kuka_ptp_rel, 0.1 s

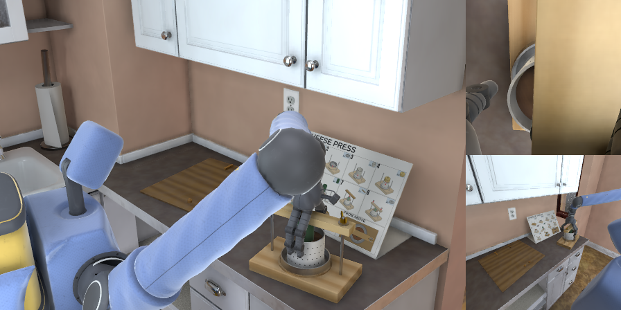R joints 148 34 -127 117 -69 41 -41, 634 -187 1023, 0 1 -100, -90 -44 0, 123, tips 0 -76 177, 15 69 178, -15 69 179. Torso joints 445. Base. Camera -135 -1251 1826, 42 82 -39, 88 -46 -3

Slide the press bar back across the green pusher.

PTP_REL {A1 0.10, A2 0.11, A3 0.04, A4 0.17, A5 -0.05, A6 0.03, A7 0.06}
GRIP(119.4)
